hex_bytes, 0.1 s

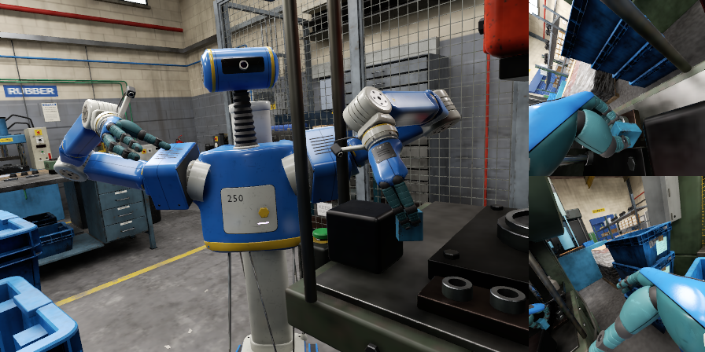R -231 33 651, 86 49 -16, -17 -2 -98, 96, tips 15 -12 123, 21 106 124, 4 106 125. L 231 190 546, 34 94 -5, 24 -3 97, 16, tips 16 -31 124, 19 -62 125, 4 -61 125. Base. Camera 309, -2 17 99, 100 9 0

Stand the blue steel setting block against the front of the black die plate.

8037FF8048008008000008008008008008008008008008007B48B482C8567F98DDFDA800800800800800800800800800800800800
